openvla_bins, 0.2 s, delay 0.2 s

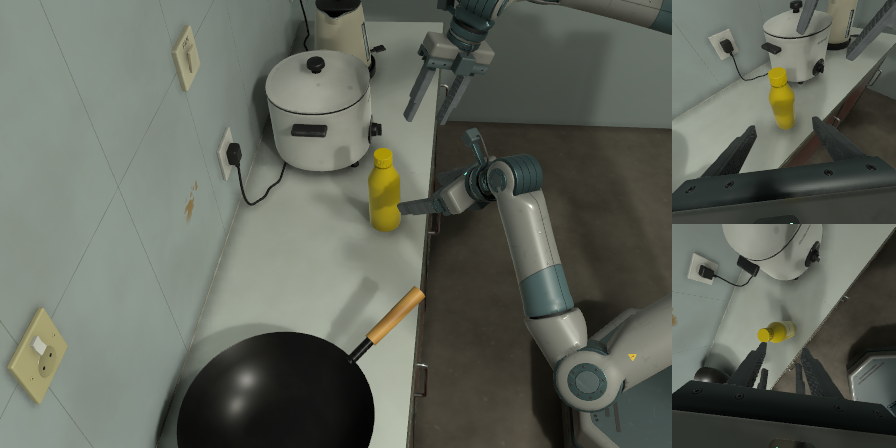R 177 -213 1380, -31 71 64, 91 3 42, 64. L 174 -60 1387, -47 6 88, 73 -54 42, 103. Camera 1150, -8 -68 -73

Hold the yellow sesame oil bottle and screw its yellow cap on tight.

135 126 129 132 112 128 127 128 128 128 128 129 127 206
